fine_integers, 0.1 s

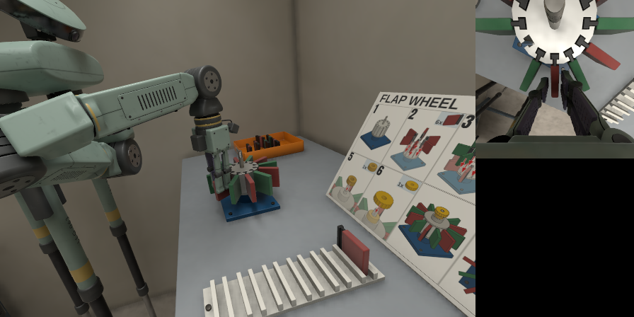R 498 -155 103, 0 0 -100, 49 -87 0, 22. Base. Camera 464 -685 349, 16 93 -34, 97 -22 -14
49829,-15472,10278,30341,8013,-55,2208,0,0,0

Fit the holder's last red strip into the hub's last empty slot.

49829,-15473,11278,30336,8017,-54,2210,9,9,3
